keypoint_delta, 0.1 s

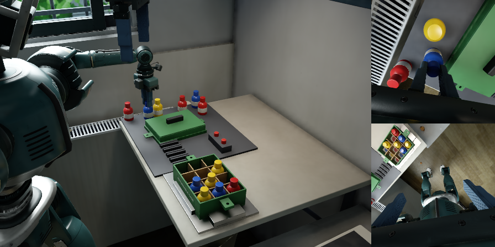R -94 187 630, 0 100 0, -13 0 -99, 110. L -166 639 1305, 0 100 0, 66 0 -75, 23. Base. Camera 1597, 0 49 87, 100 1 0

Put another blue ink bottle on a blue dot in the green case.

R500500500 L506462486496500504503500497 B500500500
